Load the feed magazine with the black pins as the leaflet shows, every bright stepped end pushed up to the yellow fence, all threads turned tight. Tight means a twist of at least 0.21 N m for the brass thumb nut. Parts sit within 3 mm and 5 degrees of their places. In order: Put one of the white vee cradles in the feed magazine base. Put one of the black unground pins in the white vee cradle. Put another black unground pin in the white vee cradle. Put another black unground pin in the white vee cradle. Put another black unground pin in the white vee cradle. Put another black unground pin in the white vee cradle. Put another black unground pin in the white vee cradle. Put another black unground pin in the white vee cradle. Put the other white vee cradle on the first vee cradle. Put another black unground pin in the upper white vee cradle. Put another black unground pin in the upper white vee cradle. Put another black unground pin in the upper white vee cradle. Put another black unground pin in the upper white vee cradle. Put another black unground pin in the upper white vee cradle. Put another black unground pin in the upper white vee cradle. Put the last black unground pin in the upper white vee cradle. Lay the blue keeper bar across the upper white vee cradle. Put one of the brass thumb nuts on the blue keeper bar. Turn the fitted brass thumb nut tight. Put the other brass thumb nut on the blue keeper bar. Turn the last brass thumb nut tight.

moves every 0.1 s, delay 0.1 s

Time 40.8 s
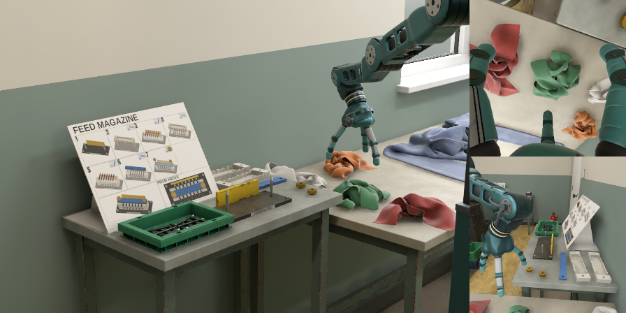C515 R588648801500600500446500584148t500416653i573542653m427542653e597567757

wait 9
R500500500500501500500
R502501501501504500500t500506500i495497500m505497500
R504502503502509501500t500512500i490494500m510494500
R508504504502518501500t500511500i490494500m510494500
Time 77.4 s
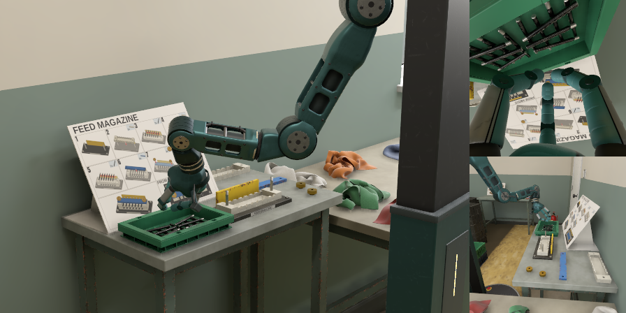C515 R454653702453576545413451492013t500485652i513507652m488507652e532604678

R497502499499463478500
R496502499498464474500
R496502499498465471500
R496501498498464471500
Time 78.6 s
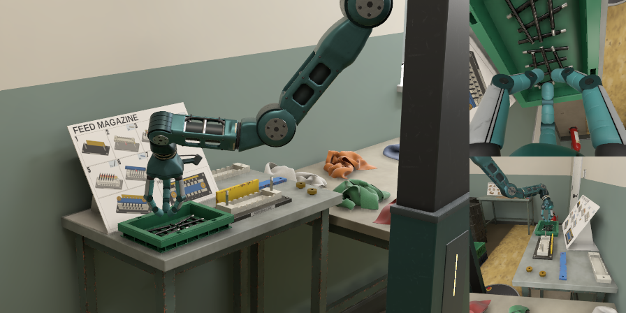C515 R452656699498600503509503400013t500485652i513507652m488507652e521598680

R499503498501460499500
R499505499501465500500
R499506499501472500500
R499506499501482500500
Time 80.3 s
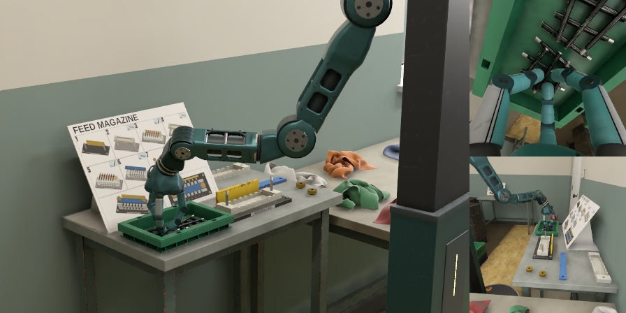C515 R451666698497600503574504433013t500485652i513507652m488507652e532604682

R500504500
hold
R500502500m498501500
hold
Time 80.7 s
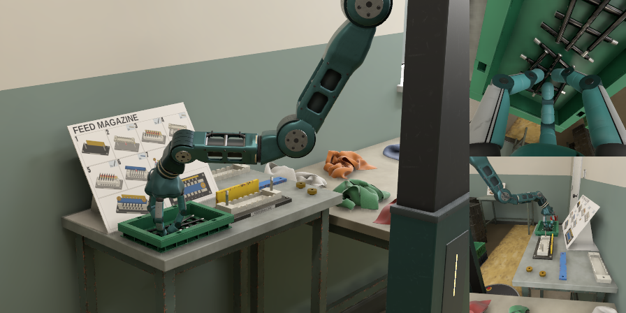C515 R451668698497600503574504433012t500485652i513507653m488507652e532604682

hold
Rm497502502
hold
Rt500503500m501500502
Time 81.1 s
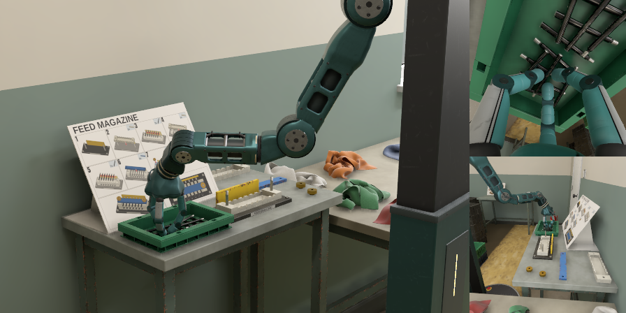C515 R451668698497600503574504433013t500485652i513508653m488507651e532604682

Rt500503499i496497498m501499500
Rt500507497i491495496m506497497
Rt500508496i489494494m507496495
Rt500505498i495497498m504498498
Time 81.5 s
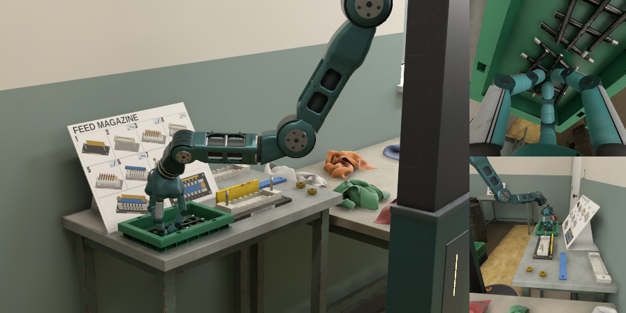C515 R451668698497600503574504433008t500487652i511506652m490506651e532604682

Rt500506498m503498499
Rt500507497i497498499
Ri493496496m505497497
hold
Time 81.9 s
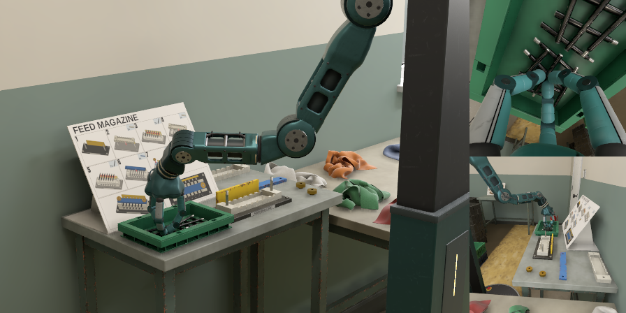C515 R451668698497600503574504433004t500487652i508505651m492505650e532604682

hold
R500500500i495497497m504498498
R500499500t500505498i497498499m501499500
R500495500
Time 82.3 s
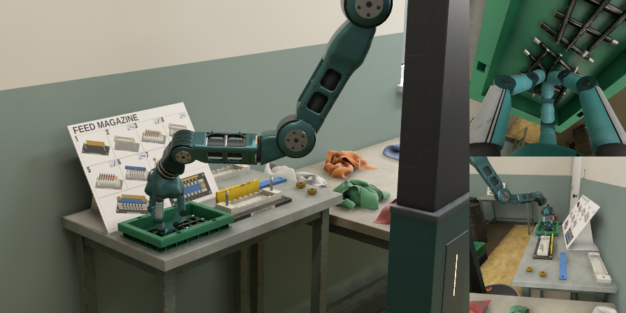C515 R451668698497600503574504433003t500487652i507504650m493504649e532604682

R500490500i498499499
R500485500t500505498i497498499m502499499
R500481500
R500482500
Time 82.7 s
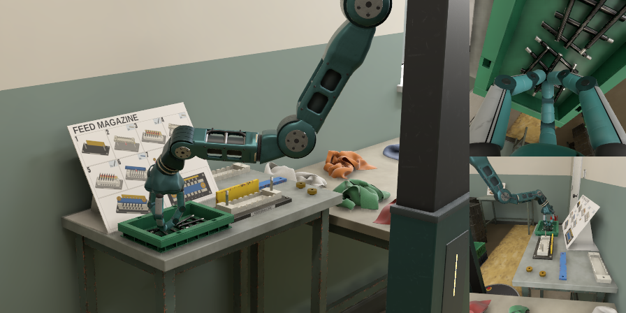C515 R451665698497600503574504433003t500487652i507504651m492504650e532604682

R500487500500499500500t500504498i498499498m501499499
R500493500i499499499
Rm501500500
hold
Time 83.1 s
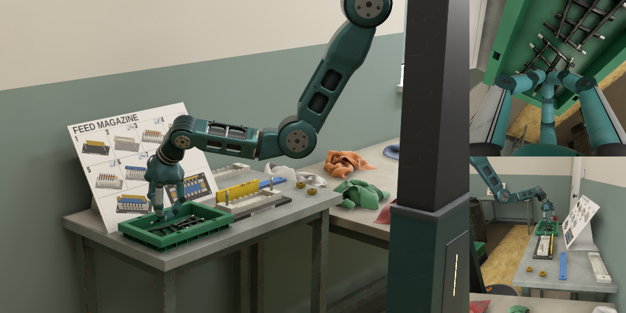C515 R451659698497600503574504433003t500488652i507504651m492505650e532604682

hold
R502497502500502500500
R504493505500505500500
R509487510500511500500
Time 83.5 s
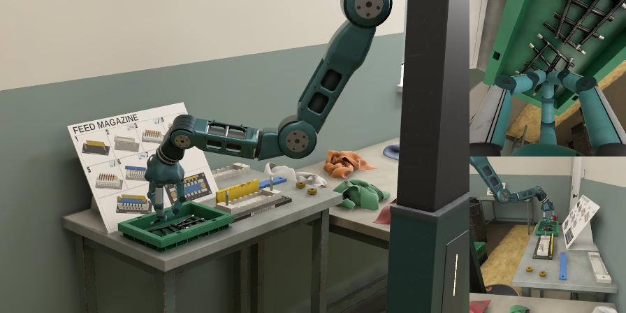C515 R451659698497600503574504433003t500488652i507504651m492505651e532605682

R514483515500516501500
R522481522499524501500
R528481528498531501500
R533484533497538501500i497498499m502499499
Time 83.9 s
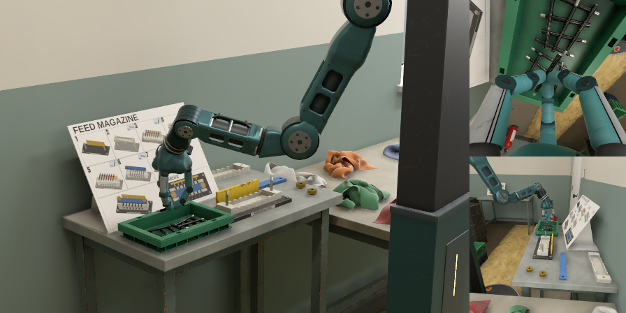C515 R457652704496600503557505418003t500488652i507504651m492505651e534606683

R537489536496541501500t500504498i497498498m503498498
R540494538495542501500
R541498539494542501500
R542500538493541501500
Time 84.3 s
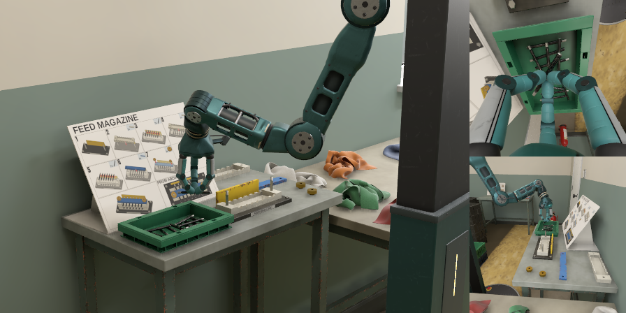C515 R471647718494600500505500400003t500489652i507504651m492505651e538607687

R541501537492540501500t500505498i496498498
R537505534493536500500
R531509531494531500500
R522516524496522499500
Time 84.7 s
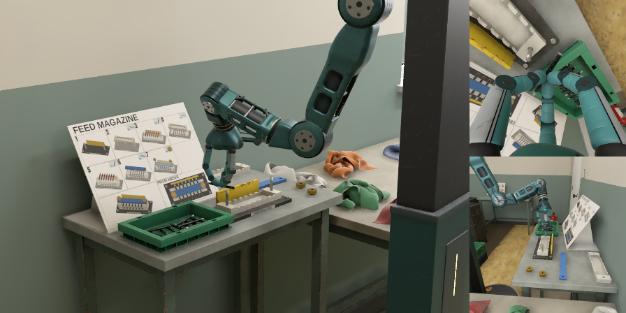C515 R488648733490599493452489413002t500489652i507504651m492505651e542607693

R515522518497515498500t500503499i498499499m501499499
R508525512498508498500
R503524508499504499500
R501520505t500503499
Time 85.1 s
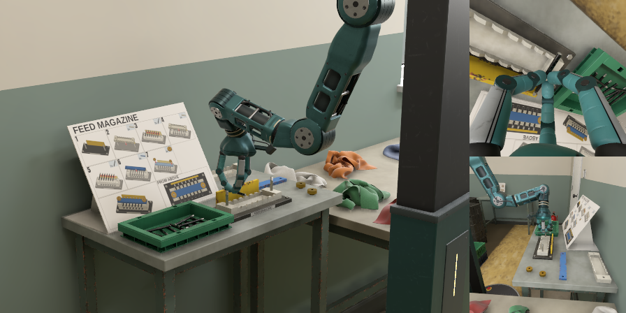C515 R495656741489599490432486428003t500489652i507504651m492505651e543607697

R500515503500501499500
R499510502i499499499m501499500
R498506502t500502499
hold
